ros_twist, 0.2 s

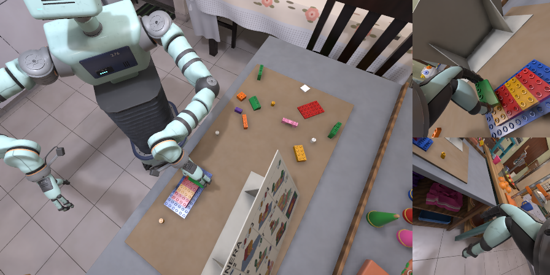R 543 -290 90, 0 0 -100, 100 0 0, 76, tips 12 -5 104, 17 84 105, 4 84 105. L 664 148 82, 0 0 -100, -75 -66 0, 57, tips 7 -9 104, 18 -78 107, 4 -79 105. Base. Camera 877 150 819, -43 11 -90, 37 93 -6

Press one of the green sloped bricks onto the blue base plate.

right_twist: {linear: {x: 0.000, y: -0.002, z: -0.001}, angular: {x: 0.00, y: 0.00, z: 0.00}}
right_gripper: {position: 0.077}
right_thumb: {thumb_x: 0.000, thumb_y: 0.000, thumb_z: 0.000}
right_index: {index_x: 0.000, index_y: 0.000, index_z: 0.000}
right_middle: {middle_x: 0.000, middle_y: 0.000, middle_z: 0.000}
left_twist: {linear: {x: 0.099, y: -0.218, z: 0.010}, angular: {x: 0.03, y: 0.00, z: -0.09}}
left_gripper: {position: 0.042}
left_thumb: {thumb_x: 0.000, thumb_y: 0.000, thumb_z: 0.000}
left_index: {index_x: 0.000, index_y: 0.000, index_z: 0.000}
left_middle: {middle_x: 0.000, middle_y: 0.000, middle_z: 0.000}
cmd_vel: {linear: {x: 0.000, y: 0.000}, angular: {z: 0.00}}
